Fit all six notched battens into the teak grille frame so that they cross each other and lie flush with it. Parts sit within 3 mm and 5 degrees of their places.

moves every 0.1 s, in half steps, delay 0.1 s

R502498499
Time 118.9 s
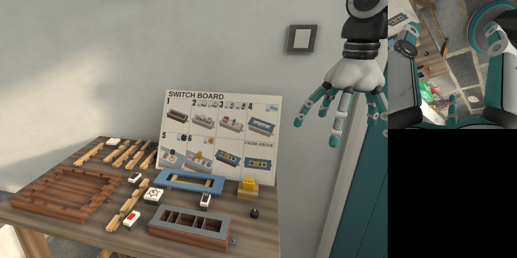C524 R585553374500600500497500400158t500410647i585472647m553573647r447573647l415472647e653482299

B501501499
B503503497
R500500500 B506506494
B510509490
B513512487
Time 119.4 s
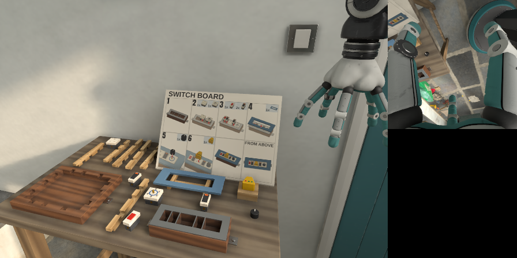C524 R584553374500600500496500400158t500410647i585472647m553573647r447573647l415472647e650482297

B516514484
B519517481
B522520478
B524523475
B527525472
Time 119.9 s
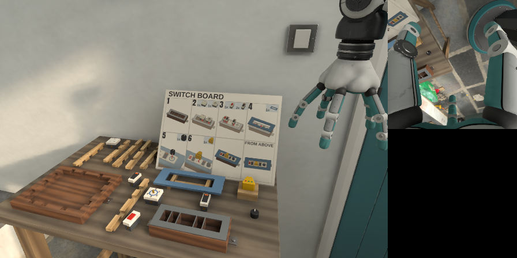C524 R580553371500600500488500401158t500410647i585472647m553573647r447573647l415472647e640482290

B531527470
B534529467
B536532464
B538534462
B541536460
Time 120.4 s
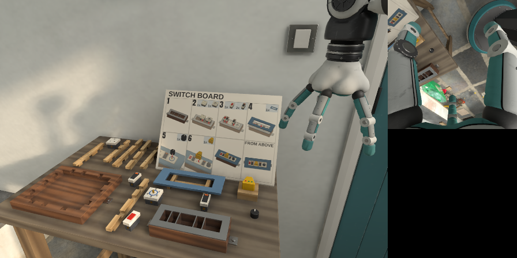C524 R572553368500600500475500403158t500410647i585472647m553573647r447573647l415472647e621482279

B543537457
B545539455
B547541453
B549543452
B551544450
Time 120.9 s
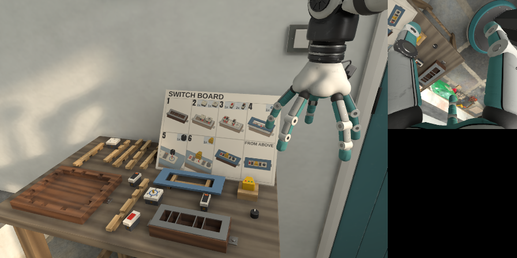C524 R561553365500600500459500409158t500410647i585472647m553573647r447573647l415472647e594482269

B552544449
B553545447
B554547446
B556548446
B556548445
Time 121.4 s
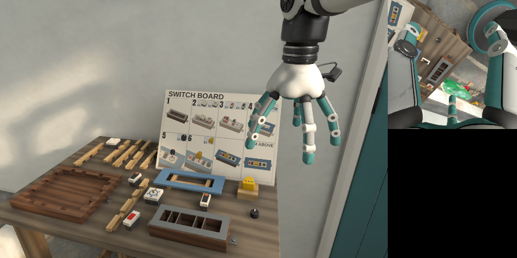C524 R548553364500600500441500419158t500410647i585472647m553573647r447573647l415472647e561482264

B557548444
B557548444
B557548444
B557549444
B557549444
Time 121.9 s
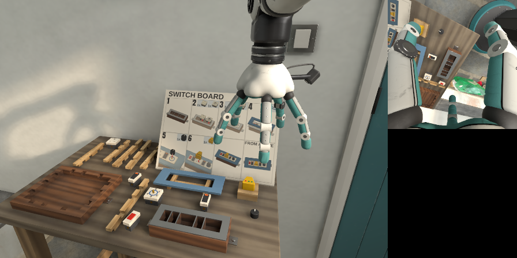C524 R534553366500600500425500433158t500410647i585472647m553573647r447573647l415472647e525482265

B556548445
B555547446
B555547446
B554546447
B553545448
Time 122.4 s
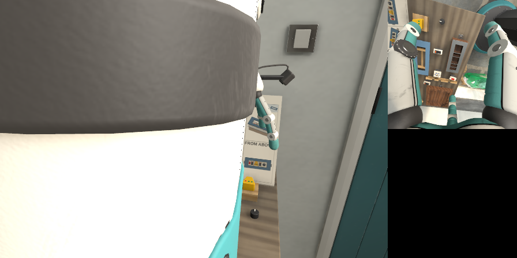C524 R521553371500600500413500450158t500410647i585472647m553573647r447573647l415472647e492482274

B551544450
B549543451
B548541453
B546540454
B544538456
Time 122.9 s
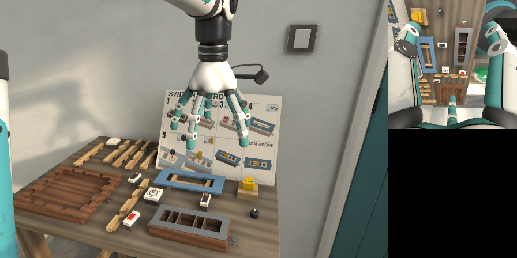C524 R511553377500600500406500467158t500410647i585472647m553573647r447573647l415472647e464482287

B542536459
B539535461
B537533463
B534530466
B531528469
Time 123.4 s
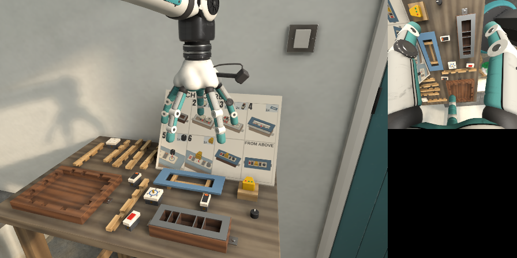C524 R504553384500600500402500481158t500410647i585472647m553573647r447573647l415472647e444482302

B529526471
B526524473
B523521477
B520518480
B517515483
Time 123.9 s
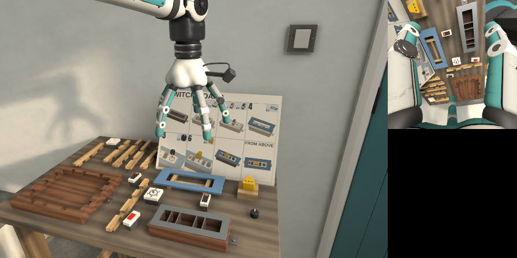C524 R499553388500600500400500491158t500410647i585472647m553573647r447573647l415472647e433482312

B514513486
B511510489
B508507492
B504504495
hold
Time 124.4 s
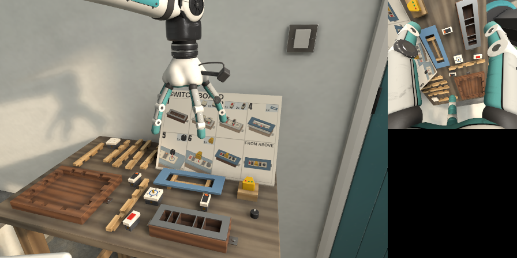C524 R498553391500600500400500495158t500410647i585472647m553573647r447573647l415472647e428482317

hold
hold
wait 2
Ri503499499l497499499
Ri511497495l489497495
Ri514496493l486496493
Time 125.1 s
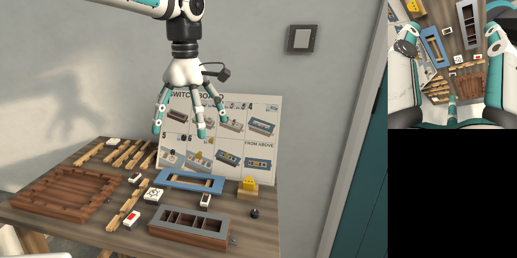C524 R498553390500600500400500495158t500410647i587472646m553573647r447573647l413472646e428482317

Ri522493485l478493485
hold
Ri512496490l488496490
Ri506498495l494498495
hold
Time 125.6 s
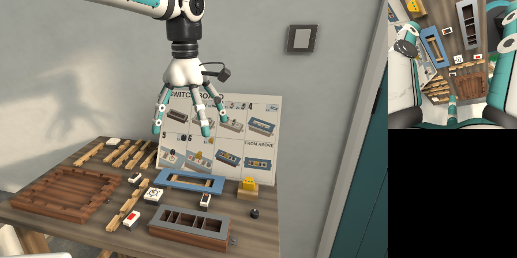C524 R498553390500600500400500495158t500410647i611464631m553573647r447573647l389464631e428482317

Rt500501500
R499502498t500504500m498497500r502497500
R497508497t500507500m496494500r504494500
R496516495t500510500m494492500r506492500
R495524497t500510500m494492500r506492500
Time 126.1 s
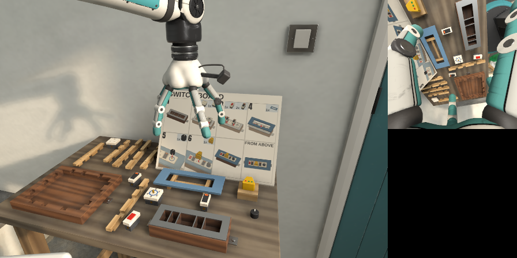C524 R498555390500600500400500495149t500418647i613464629m548567647r452567647l387464629e428482317

R491532495500502500500t500508500m494491500r506491500
R489540493t500506500m494491500r506491500
R488546492t500505500m494491500r506491500
R486552493500502500500t500506500m494491500r507491500
R485554491t500507500m493491500r507491500
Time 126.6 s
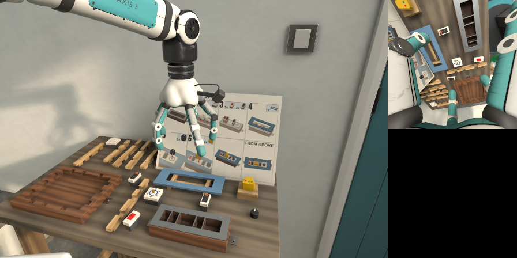C524 R495567388500600500400500496119t500429647i613464629m539553647r461553647l387464629e427482316

R484556493502502499500t500507500m493491500r507491500
R481554492502502499500t500508500m493491500r506491500
R478554492499504498500t500508500m493491500r507491500
R475552492499504498500t500508500m493491500r507491500
R471550493499504498500t500508500m493491500r507491500
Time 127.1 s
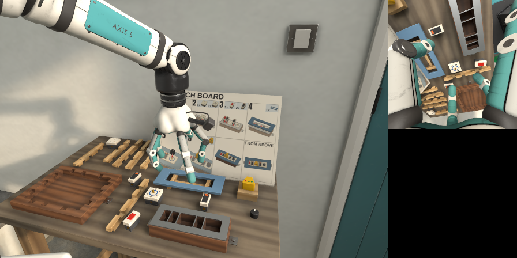C524 R489582387501600499400501499088t500441647i613464629m529540647r471540647l387464629e427482316

R465546495500508497500t500509500m493491500r507490500
R459540497500508497500t500510500m493490500r507490500
R453532497500510497500t500511500m493490500r507490500
R446524498500512497500t500511499m493490499r507491499
R445520499500512497500t500511499m493490499r507491499
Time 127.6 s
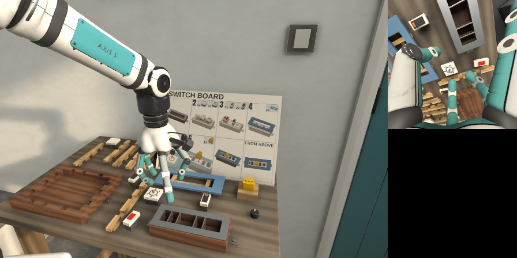C524 R478593386504600499400504508055t500457647i613464629m519526647r481526647l387464629e423481314

R443518500499512496500t500511500m497495500r503495500
R443516500499512496500t500511500m497496500r503496500
R442514501499512496500t500511500
R443514500500512497500t500504499
R446516500502512499500t500507497i498501502m495493497r505492497l502501502
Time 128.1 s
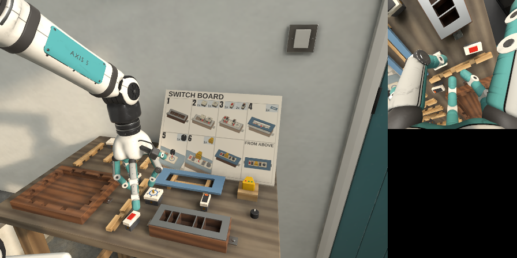C524 R462598387508600498402508519034t500473646i613464629m514519647r486519647l387464629e420481311

R453516500502512499500t500501500i500499500m500499500r500499500l500499500
R459512500500510500500t500502501i500500499l500500499
R466512500501506502500t500501502i501500499m502503501r498503501l499500499
R477516501501504502500t500504498i499500501m497497498r503497498l501500501
R487520500500504500500t500500501i501500500m501501500r499501500l499500500
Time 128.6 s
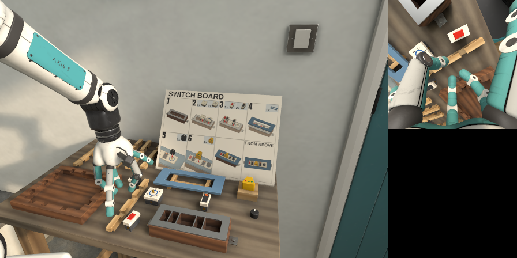C524 R451602387509600498404509527028t500477646i613463629m513517646r487517646l387463629e419481310

R494524499t500500501m501501501r499501501
R499522498
R502516499501500502500t500501500
R502508499l498499498
Ri502499498l498499498
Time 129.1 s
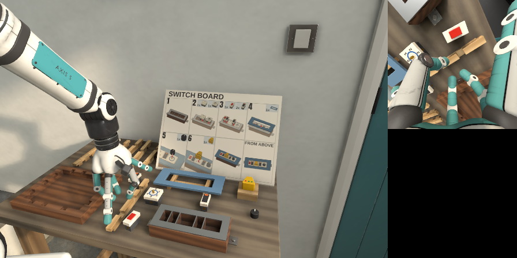C524 R451607387508600498404509528030t500477647i611464631m514518647r486518647l388464630e420481313

hold
hold
Ri500500499
hold
R502498499i501500499
R503498497i502499498
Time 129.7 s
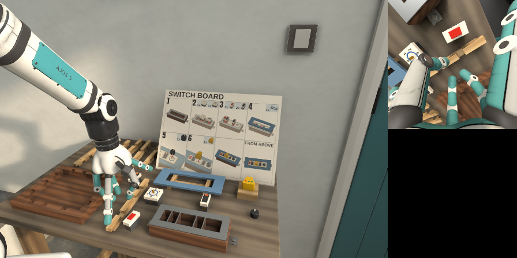C524 R451607387508600498404509528030t500477647i610464632m514518647r486518647l387463629e420481313

Ri502499498
Ri503499497
hold
R500500500
R500510500
R502526499
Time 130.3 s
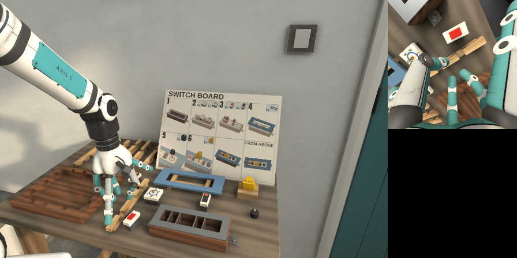C524 R451608387508600498404509528030t500477647i611464631m514518647r486518647l387463629e420481314

R504536499
R504536499
R503532497
R502526499
R502516499
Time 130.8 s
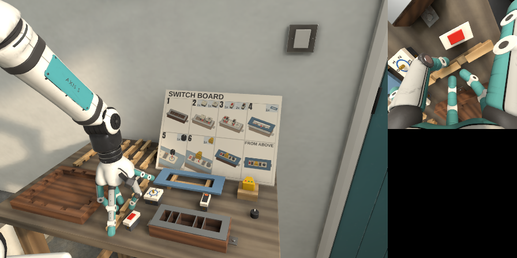C524 R451617387508600498404509528030t500477647i611464631m514518647r486518647l387463629e423482321

R502506499
hold
hold
Rt500503500i502499498m498498500r502498500
Rt500505500m497496500r504496500
Rt500505500m496495500r504495500
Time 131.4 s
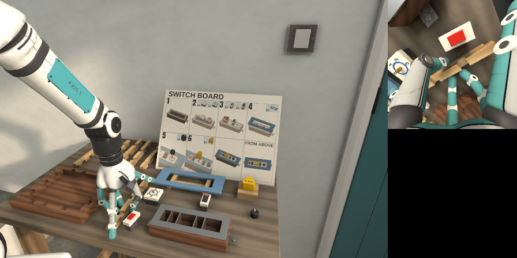C524 R452618387508600498404509528025t500480647i612464630m512517647r488517647l387463629e423482321

Rt500505500i501500499m496495500r504495500
Rt500505500m496495500r503495500
Rt500506499m496495499r504495499
Rt500502498m499497498r502497498l501500500
Rt500506496i500500499m497495496r503495496l502501502
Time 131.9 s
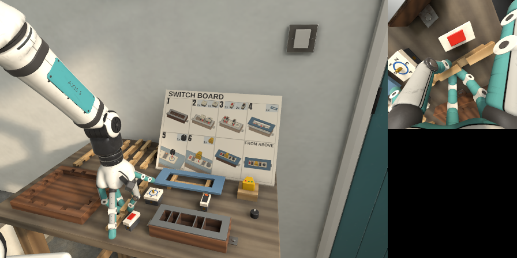C524 R452618387508600498404509528015t500484648i611464631m508513648r492513648l387463629e423482321

Rt500510494i497501503m496492495r504492495l505502505
Rt500512494i494502505m496492495r504492495l506502505
R502494499t500511494i494502505l506502505
R499478498i494502504l506502505
R497458500i495502504r503492496l506502505
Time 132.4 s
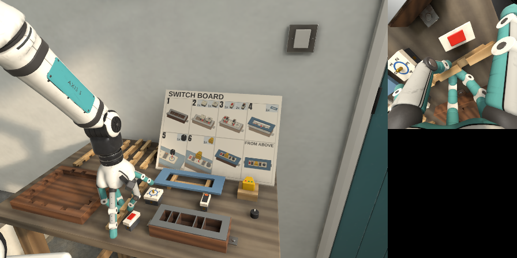C524 R451616387508600498404509528013t500485646i603466637m508512646r493512646l394466635e422482320

R494436499500498500500i496501503m497492496l506502504
R492424499498494501500i495502503l505502504
R486426499498486501500i499500501l504501502
R479438499498476501500i499500500l504501502
R464462504497462503500i498501501m498492496r502492496l502500501
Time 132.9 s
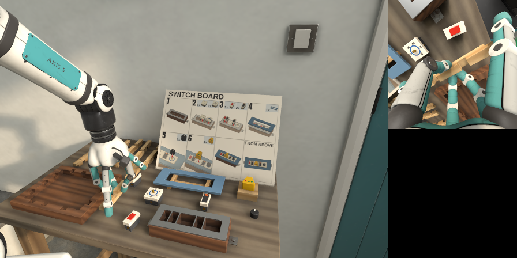C524 R448598387508600498402509518013t500485646i599468641m508512646r493512646l403469641e417481306

R450484508497448505500i498501501l504501502
R439496511497438505500i496501502l504501502
R435500512498432507500
R432504512498430507500i496501502r502491496l504501502
R432506512498430507500i496501502l504501502
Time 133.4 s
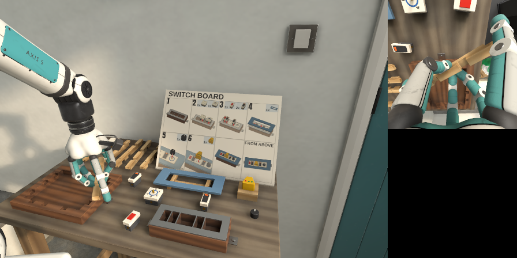C524 R431596390505600499408504460013t500485646i594469643m508512646r492512646l407470644e417481304

R431506513498430507500
R432508512499430506500
R432512512501430504500i498501501m499491496l501501500
R436518511501434504500
R446530510501444504500
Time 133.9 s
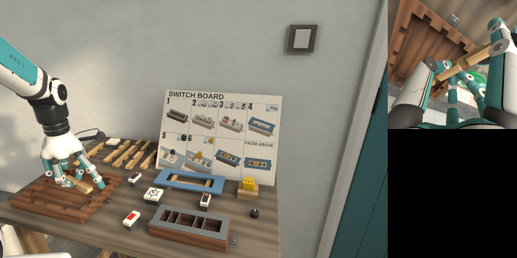C524 R412600393502600500453501412013t500484647i590471645m508511646r492512647l411471645e417481309

R461542509500458503500
R480544504500476503500
R494534499
R502518499i499500500r501491496
hold
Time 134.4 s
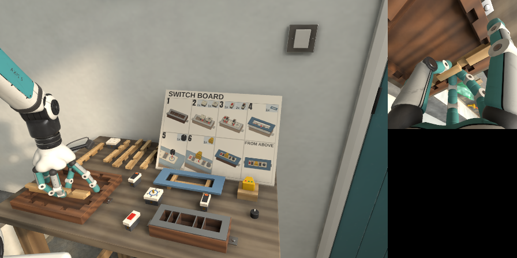C524 R406609395500600500472500404013t500484647i590471645m508511646r492511646l411471645e416481317

hold
hold
hold
R502506496504500499500t500510495m500492497r500492496
R501512494507500499500t500508496m501494498r499493497
R501512494504500499500t500507496m502495498r498494498
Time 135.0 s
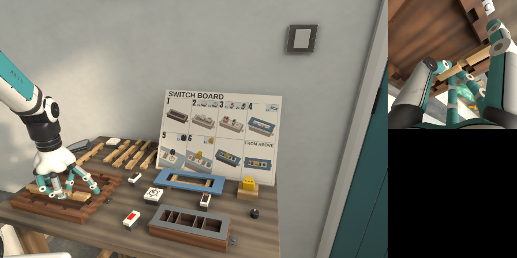C524 R406611394500600503472503404013t500484647i589471645m508511646r492511646l411471645e416481317

R502510496t500506497i502500499m502496499r498495499l498499499
R503508500i504499498m501497499r498496499l496499498
R503506503t500506497i506498497r499497499l494498497
R501504502i507498497l494498497
R500502497t500505497i506498497m501497499l494498497
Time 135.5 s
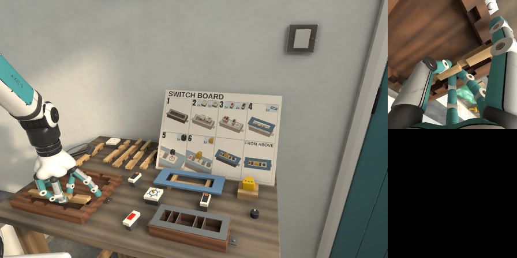C524 R406613395501600503472503404015t500484647i595469642m509512647r491512647l405469642e415482319

R499502498i505498497m501498499l495498497
R500502503t500505498i504499497l496498497
R500504500l496499498
R500504497i503499498m500497499r500497499l497499498
R500502497
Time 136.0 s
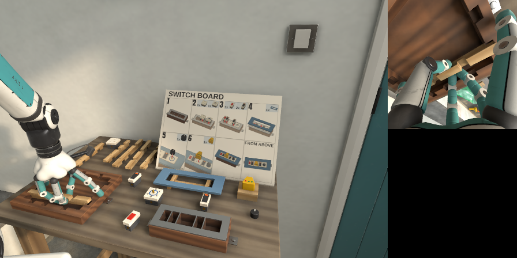C524 R406614394501600503471503404015t500484647i601467639m510512647r491512647l398467638e415482319

R503502500i502499499l499500499
R503504500
R502504499
hold
hold
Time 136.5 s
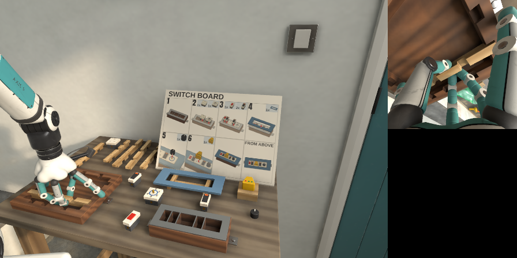C524 R406616395501600503472503404015t500483647i603467637m510512647r491512647l397467637e415482320

Rt500503498m500498499r500498499
Rt500501500m500499500r500499500
Rt500499500m500501500r500501500
R502500499m501501500r499501500
hold
Rt500499500m501501500r499501500
Rt500497500m502503500r498502500
Rt500496500m502503500r498503500
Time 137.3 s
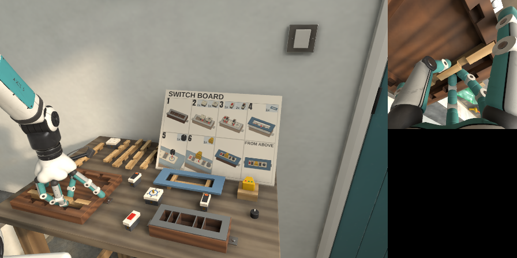C524 R406616394501600503472503404019t500482647i603467637m510514647r490514647l397467637e415482320

Rt500498500i504499497r498503500l496499497
hold
R503496497m501502500r498502500
R503484497r498503500
R503468500498502501500
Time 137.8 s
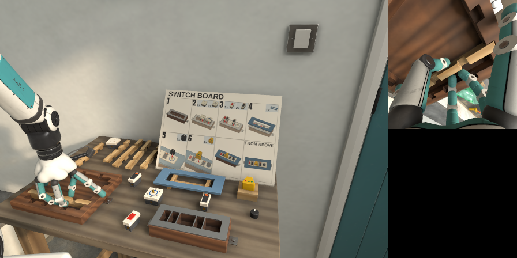C524 R406615394501600503472503404025t500479647i606466635m512516646r488516647l394466635e415482319

R503446510496506501500i503499498r500501500l497499498
R506432523496514501500t500500499i504498496r501499500l495498496
R512434552498532501500i504498496
R518446581498548501500i504499496l497499497
R521468604498562501500i503499498
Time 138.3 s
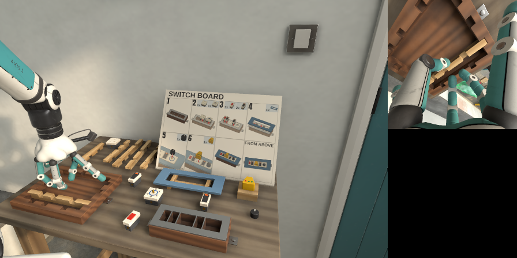C524 R408600403500600501455501411026t500479646i608465633m512517646r488517647l389464631e416482320

R523488616500570500500l498499498
R524502620500572500500i504499496
R525506619500574500500i503499497
R525506619502574499500
R525506619502572499500
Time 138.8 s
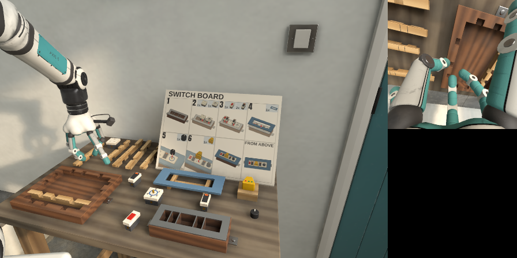C524 R414598435500600499409500459026t500479646i612463629m512517646r488517647l387463629e417491347

R524508617503572500500
R523510613503572500500
R520514597503560500500
R514520574503546500500
R509528542503526500500
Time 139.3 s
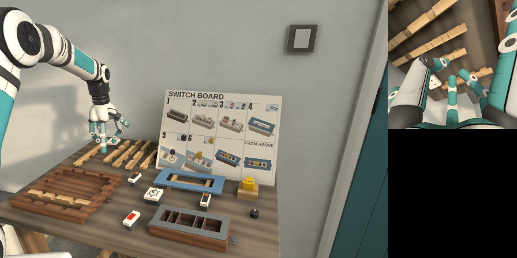C524 R420602465500600499402500520026t500479646i613463629m512517646r488517647l387463629e419508370

R504532515502510499500
R501520502
hold
R502498499501500502500
hold
